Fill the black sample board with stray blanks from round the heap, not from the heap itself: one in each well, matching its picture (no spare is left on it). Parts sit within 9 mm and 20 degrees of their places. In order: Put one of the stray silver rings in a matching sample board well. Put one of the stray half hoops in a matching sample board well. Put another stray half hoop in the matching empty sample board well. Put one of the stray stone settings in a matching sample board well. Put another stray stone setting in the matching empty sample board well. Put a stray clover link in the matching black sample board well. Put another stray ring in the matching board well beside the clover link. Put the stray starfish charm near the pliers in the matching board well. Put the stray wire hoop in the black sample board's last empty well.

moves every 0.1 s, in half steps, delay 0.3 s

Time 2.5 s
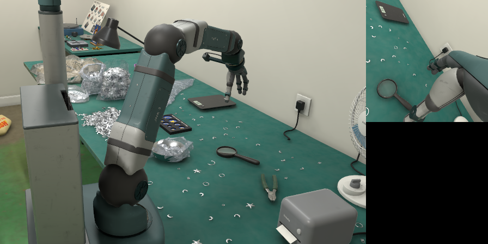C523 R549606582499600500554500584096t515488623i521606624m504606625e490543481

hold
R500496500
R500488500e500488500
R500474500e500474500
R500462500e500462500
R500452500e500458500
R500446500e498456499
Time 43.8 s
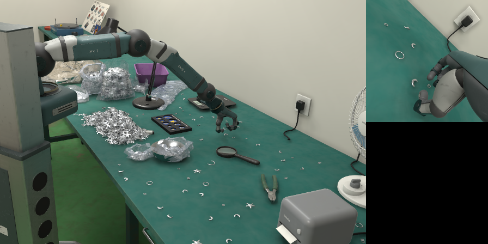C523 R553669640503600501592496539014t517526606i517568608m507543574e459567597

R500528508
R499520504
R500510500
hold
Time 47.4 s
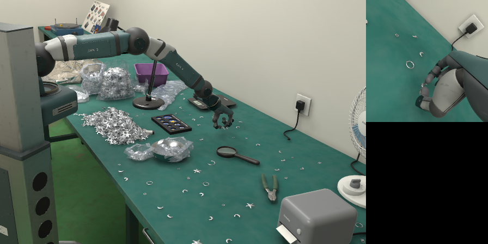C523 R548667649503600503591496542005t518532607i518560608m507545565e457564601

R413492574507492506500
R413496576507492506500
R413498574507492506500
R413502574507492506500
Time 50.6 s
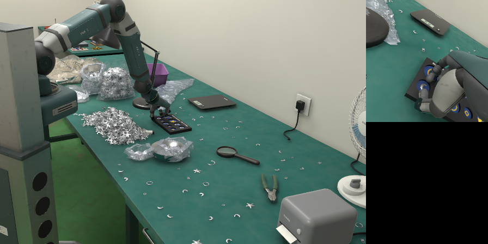C523 R477671677488597521587500550010t517529607i518564608m507544567e434542621

hold
hold
R500494500
R500488500500498500500
R498484501499496498500
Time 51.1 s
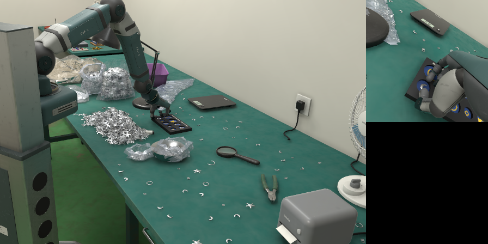C523 R477671677488597521587500550009t517529607i518564608m507544574e434542621

R494484505495490494500
R491482510493484494500
R483482514492480491500t500501500
R476484518491476489500
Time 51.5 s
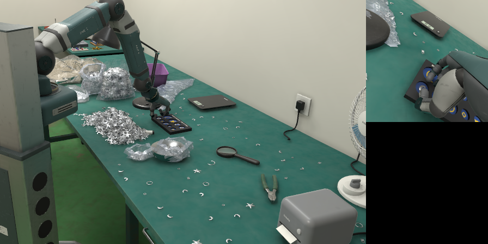C523 R476669677489597519586500552009t517529607i518564608m507544574e433540620

R472486523491474489500
R467490528491472489500
R464494531489470488500
R462500530489470486500
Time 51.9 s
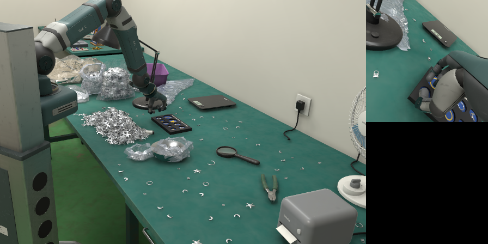C523 R473666680493599512576497564009t517530607i518564608m507544574e430537621

R462504530491470487500
R464508529491472487500
R469512526491472487500
R475514522491474487500
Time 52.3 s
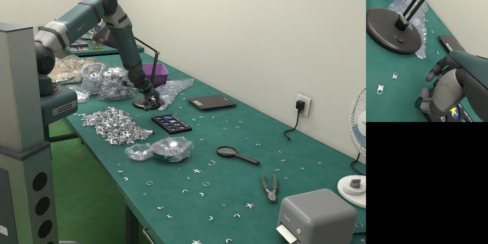C523 R467665685500600505563497578009t517530607i518564608m507544574e426536624

R478514517491476489500
R483512514493480489500
R486510511495482490500
hold
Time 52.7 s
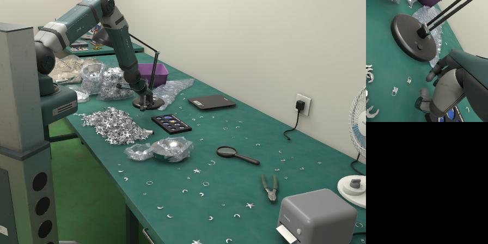C523 R460667690510599498543497590009t517530607i518564608m507544574e423538627

R498502501499496498500
hold
hold
R496506507501496496500t500496500i500504500
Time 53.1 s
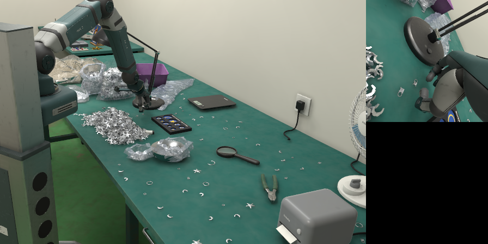C523 R458669692516599496533498594009t517530607i518564608m507544574e422540629

R490512514502490492500
R490522514503490490500
R493526508505492491500
R497524503502494494500
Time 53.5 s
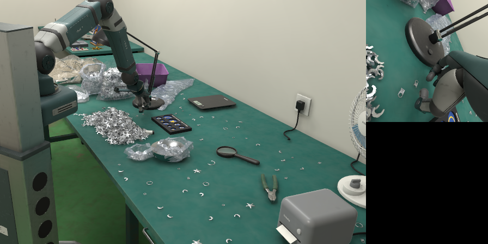C523 R458670693518598497531497595012t517528607i518566608m507544574e421540629

R499518502
R499510502
hold
Ri499500499
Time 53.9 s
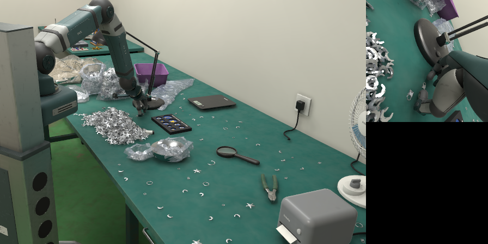C523 R457675695523597500525494597014t517526607i518568608m507544574e421545632

Rt501505500i500494499
Ri500495500
Ri501495500
Ri501495500
hold
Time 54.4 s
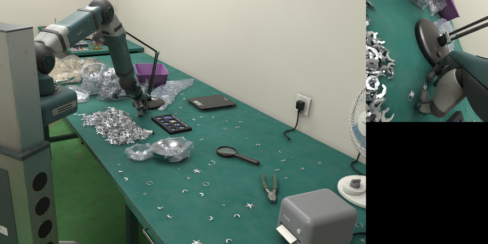C523 R457675695523597500525494597011t517528606i517565607m507544574e421546632

Rt500502501i500495501
Rt500503501i500496501
Ri500495500
R501506498500500500500t501499500i500499500
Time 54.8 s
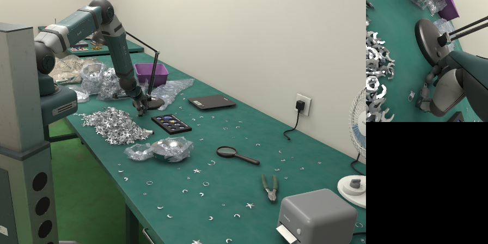C523 R457675695523597500525494597005t517531606i519560607m507544574e421546632

Rt501501499i500499499m500500499
Rt501503499i501497499m500500497
R501504498
Rm500500497
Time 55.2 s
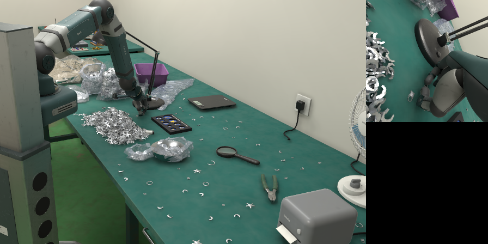C523 R457675695523597500525494597001t517533606i519555607m507544574e421546632

Rt501503499i500498499m500500497
Ri500498500m500500497
Rt500502500m500500497
Rt500502500m500500497
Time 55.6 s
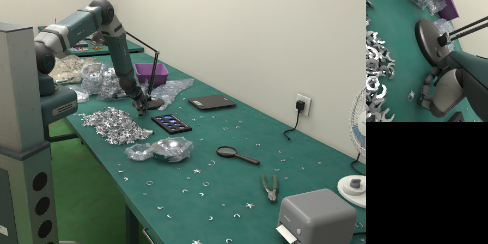C523 R457675695523597500525494597000t517536605i520553606m507544570e421546632

R501500498i500499500m500500497
Rt500502500i500498500m500501498
R501498498
hold
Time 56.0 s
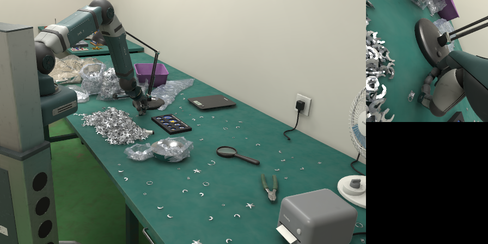C523 R457675695523597500525494597000t518538605i520551606m507544566e421546632

Rt500502499i500498499
hold
Rt500503499
R500496500499502502500
R502486499500506506500t500501500i500499500
R506476493499512510500m500500501
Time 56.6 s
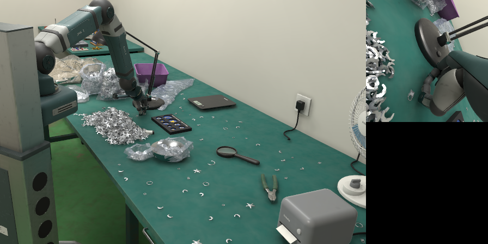C523 R457675695523597500525494597000t518539605i519550607m507545564e421546632

R513474485500518515500t500496501i499505500m500500502
R516482482500520515500t500491501i499512501m500497505
R512490489t500489501i498515501m499499504
R504498495m499500507
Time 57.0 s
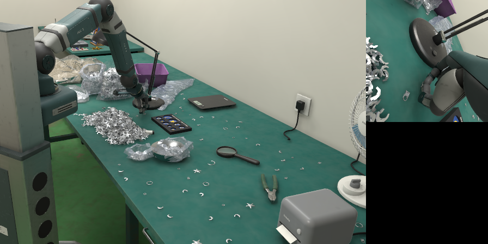C523 R457672694519598499530496595000t518539606i519551607m507545565e421543631

Rt500496500i499505500
hold
R501500502499498498500t500498500i500501500
R498504512500490492500
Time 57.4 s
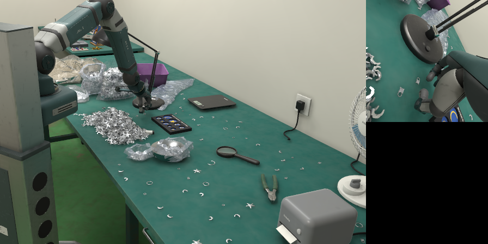C523 R459670692513599497538498592012t517528607i517566608m506543572e422541629

R494510519500482485500
R495518517499478481500
R498522514501482484500
R498522506501490490500
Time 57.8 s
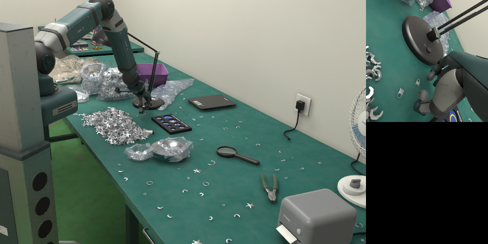C523 R459670693517599498534496594014t518526606i517568608m506544574e422541629

R498516501
R500508500
R500506500
hold
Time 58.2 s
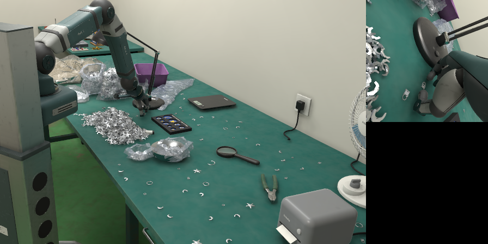C523 R459675695526597500523494597015t517526606i517568608m506544574e422546632

Rt501505501i501494500
hold
Ri501494500
Ri500494499
Ri500495500
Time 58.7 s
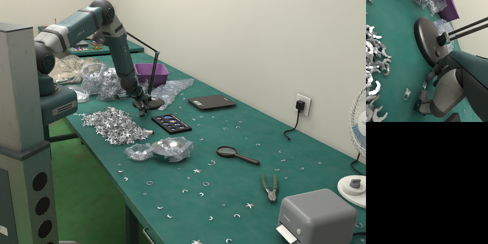C523 R459675695526597500523494597011t517528606i518565608m506544574e422546632

Rt500502500i500495500
Rt501504500i501495500
Rt501504500i501495500
Rt501501499i500499499
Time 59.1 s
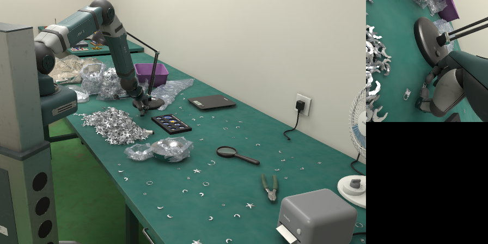C523 R459675695526597500523494597006t517530606i518559608m506544574e422546632

Rt501503498i501497497m500500498
Rm500500497
Rm500500497
Ri500495498m500500497
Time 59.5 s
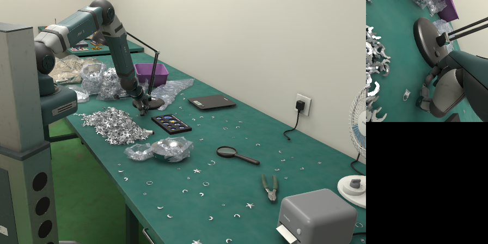C523 R459675696526596500523493597003t517532606i519557608m506544574e422546632

Rm500500497
hold
R500504500m500500497
hold
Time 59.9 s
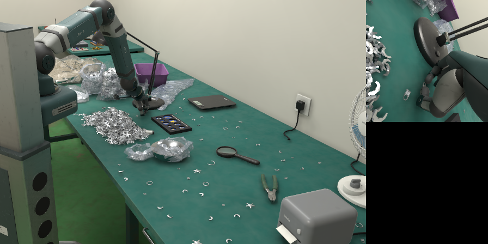C523 R459675695526596500523493597003t517533606i519558608m506544570e422546632

R500502500m500500497
hold
R501500498
hold
R500500500
R500500500
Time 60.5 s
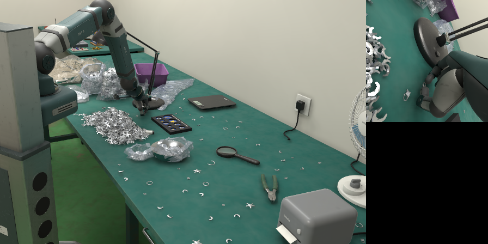C523 R459675696526596500523493597003t517533606i518558608m506544565e422546632

hold
R500498500t500502499m500501500
Rt500500501i500501501m500500503
R500496500t499504502i500497502m500500510
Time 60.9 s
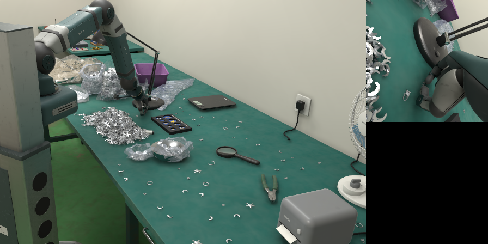C523 R459675696526597500523494597000t518534606i519555607m506544565e422546632

hold
Rt500504500i500497500
Rt500505500
hold
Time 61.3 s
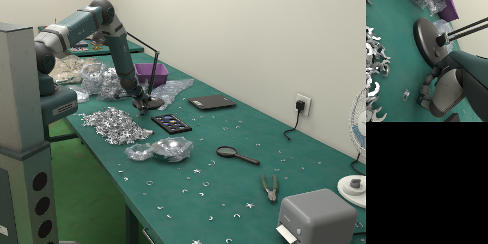C523 R459674696526597500523494597000t518536606i519554608m506543569e422546632

R501496498499502502500t500500499i500498499
R503486497500508508500t501502498i501496498m500500498
R509480492500516515500t501501498i501497498
R513480485499522518500t500496501i499504500m500500499
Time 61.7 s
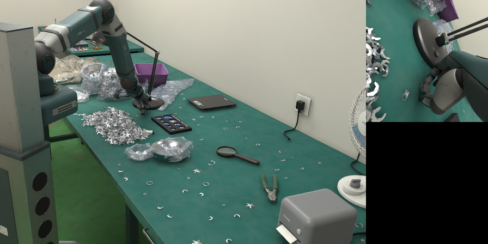C523 R459674696526597500523494597000t517540607i519552608m506544574e422546632

R513486483499520516500t500490501i498513500m500500501
R509492490500512508500t500489500i498515500m500500502
Rt500491500
hold
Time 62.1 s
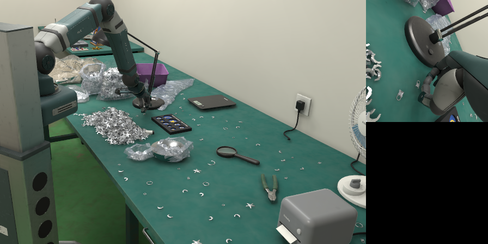C523 R460671694517598497533497594000t518539606i519552608m506544573e422542630

Rt500498500
R497502503499496498500t500499500i500501500
R490506512500488492500
R485512514502482486500
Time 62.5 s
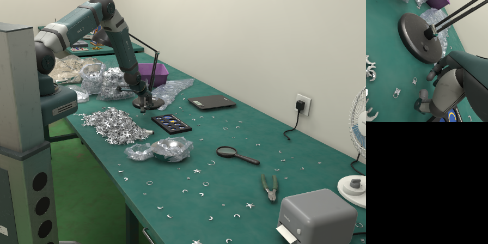C523 R461670692513599497538498592013t518527607i517566608m506544574e423541629

R488518513503480484500
R491522510502486488500
R496522505500492494500
R499516502
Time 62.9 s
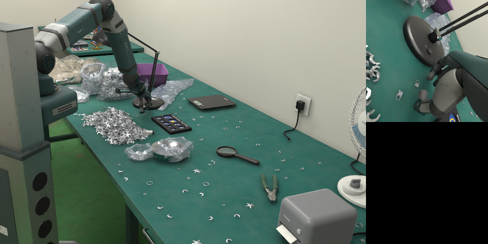C523 R460671694517598498533497594014t518527607i517567608m506544574e422543630

hold
hold
Rt500504500i500495500
Rt500505500
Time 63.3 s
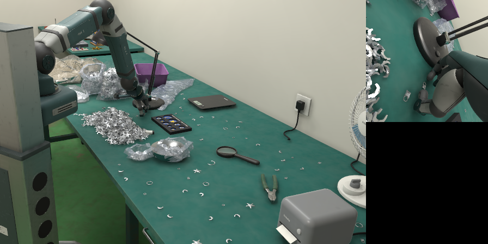C523 R458675696525597500524494597014t517527606i517567608m506544574e422546632

Ri501495500
R500504500i501495500
Ri501495500
Rt501502500i500495500
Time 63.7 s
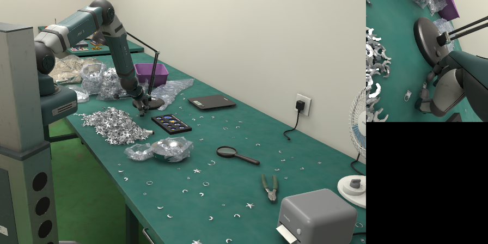C523 R458675696525597500524494597008t517530606i518563608m506544574e422546632

Rt501503500i500495500
Ri500496501
Rt501500500i500499500m500500499
Rt501503498i501497498m500500497
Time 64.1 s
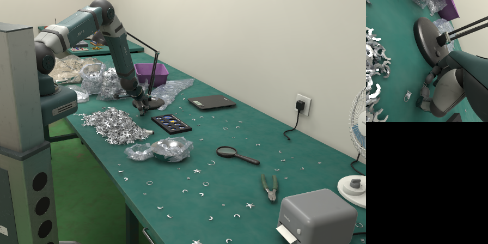C523 R458675696525597500524494597003t517532606i518558607m506544574e422546632

hold
Rt501504498i501496498m500500497
Rt500503499m500500497
hold
Rm500500497
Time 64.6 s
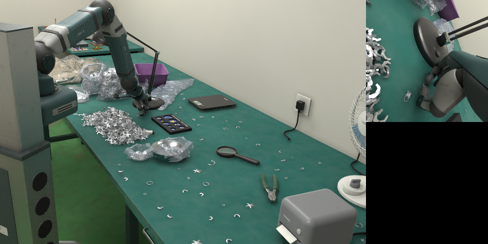C523 R458675696525597500524494597003t517533606i519558608m506544572e422546632

R500504500499502502500
R502504501502510507500m500500497
R502504499506520516500m500500497
R502504499507524519500
R502502499507526519500
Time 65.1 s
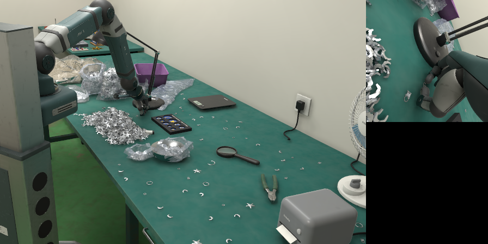C523 R458675696524597500524494597003t517533606i519558608m506544568e422546632

R502502499509526519500
R503502497509526519500
R503502497509526517500i500498500m500500501
R503500497511526518500m500500502
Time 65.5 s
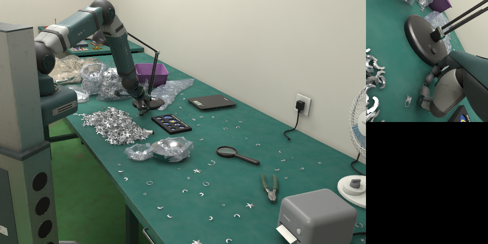C523 R458675696514599501537494593003t517533606i519558608m506544565e422546632

R502500499512526516500
R502500499512524516500i500499500m500500502
R501500498514524515500i500498500
R501500498514524515500t501501500
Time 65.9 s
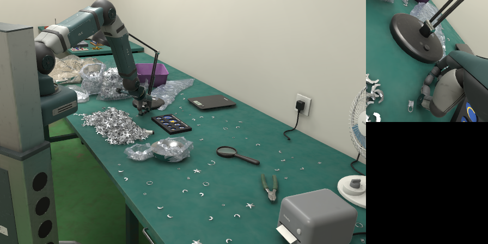C523 R458675696500600508557494582000t517535606i519555607m506544566e423547631

R501500498516524515500t501502500
R501500498516524515500i500499500
R501500498510516509500
Rt500501500
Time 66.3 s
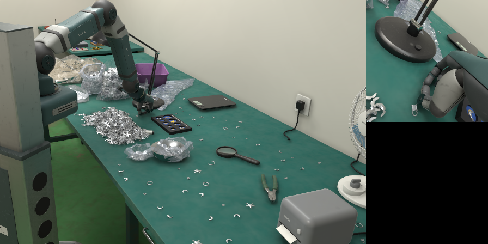C523 R458675696491598518571494570000t517536605i519553607m506544567e424547631

Rt500499500i500502500m500500502
Rt499496501i499507501m500500504
Rt500493501i499510501m500500505
Rt500494501i499509501m500500505
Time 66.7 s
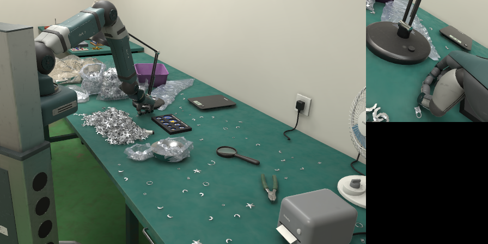C523 R458675696487595527579494561000t518537605i519553607m506544567e425547631

Rt500496501i499506500m500500502
Ri500502500m500500501
hold
Rt500498500i500499500m500500501
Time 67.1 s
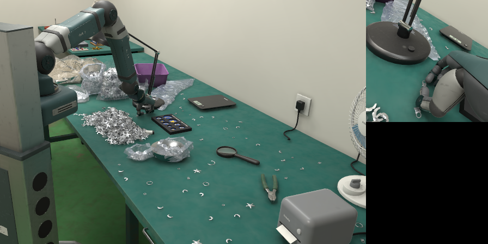C523 R458675696487595527579494561006t518532606i518562608m506543573e425547631

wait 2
R500498500499498498500
R500494500497494495500t499499501
R502490501491482489500
R502488501483472480500t499497500i499503500
